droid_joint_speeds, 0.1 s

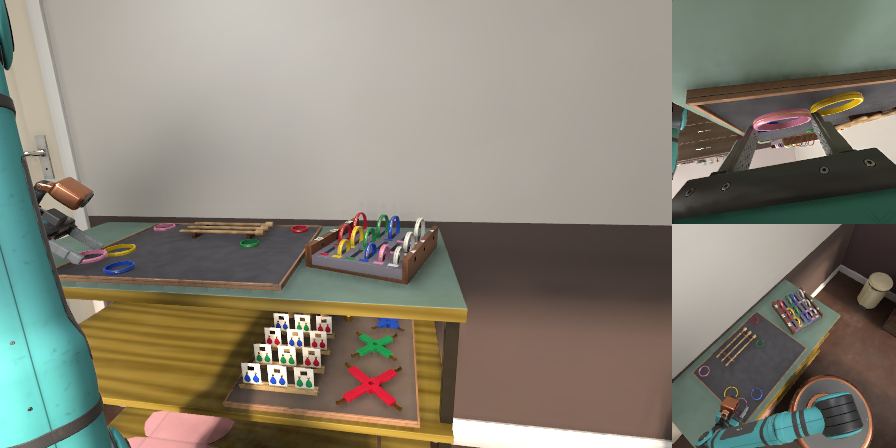R joints -35 7 116 -38 93 139, 547 176 38, -4 -78 -63, 100 -6 0, 73. Camera -340 -292 314, 95 -13 -27, -14 -99 -3

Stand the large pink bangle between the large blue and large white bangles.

[0.40, -0.29, 0.12, 0.09, -0.22, -0.26, 0.35]
